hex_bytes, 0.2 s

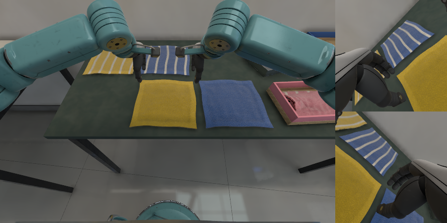R 99 325 389, 0 100 0, 2 0 100, 47, tips 15 16 124, 21 78 126, 4 79 126. L -93 326 395, 0 100 0, -2 0 -100, 48, tips 15 -16 124, 21 -78 125, 4 -79 125. Base. Head 0 55. Camera 469, 0 82 57, 100 0 0

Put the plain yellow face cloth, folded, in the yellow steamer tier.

86179898F7FC7FE8347638008008008008008008008008007CB857992800806826766800800800800800800800800800801804800800800
